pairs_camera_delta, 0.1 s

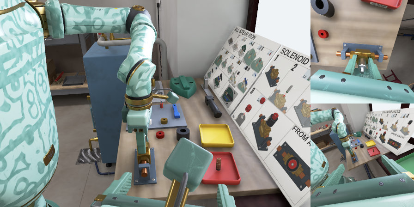R 21 107 297, 18 -9 98, 98 7 -17, 110. L -34 112 656, 4 89 45, -9 45 -89, 33. Camera 465, -5 -89 -45

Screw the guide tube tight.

R: position x=+0 y=+0 z=+0 | L: position x=+0 y=-1 z=-1 rotation rx=+0.0 ry=+8.4 rz=+4.4 grip=-33
